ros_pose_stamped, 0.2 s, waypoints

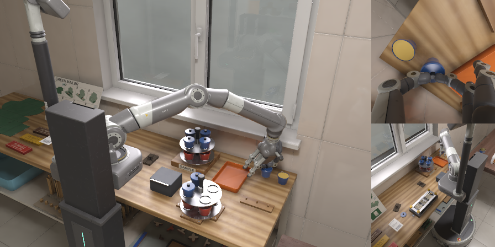R 585 -518 78, 10 9 -99, -69 72 -1, 7, tips 0 -17 157, 30 102 174, 0 13 159, -30 99 175. Base. Camera -849 -876 1098, 76 44 -48, 49 -87 0
pose: {position: {x: 0.5853, y: -0.5176, z: 0.0779}, orientation: {x: -0.373, y: 0.925, z: 0.024, w: 0.066}}
gripper: {position: 0.0068}
thumb: {thumb_x: 0.0000, thumb_y: -0.0168, thumb_z: 0.1567}
index: {index_x: 0.0303, index_y: 0.1015, index_z: 0.1737}
middle: {middle_x: 0.0000, middle_y: 0.0133, middle_z: 0.1595}
ring: {ring_x: -0.0303, ring_y: 0.0994, ring_z: 0.1749}
base: {forward: 0.0000, left: 0.0000, turn_left: 0.000}

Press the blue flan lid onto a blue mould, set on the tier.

pose: {position: {x: 0.5552, y: -0.5027, z: 0.0969}, orientation: {x: -0.445, y: 0.893, z: 0.029, w: 0.064}}
gripper: {position: 0.0000}
thumb: {thumb_x: 0.0000, thumb_y: -0.0028, thumb_z: 0.1487}
index: {index_x: 0.0303, index_y: 0.0996, index_z: 0.1747}
middle: {middle_x: 0.0000, middle_y: -0.0087, middle_z: 0.1444}
ring: {ring_x: -0.0303, ring_y: 0.0992, ring_z: 0.1750}
base: {forward: -0.0001, left: 0.0000, turn_left: 0.000}
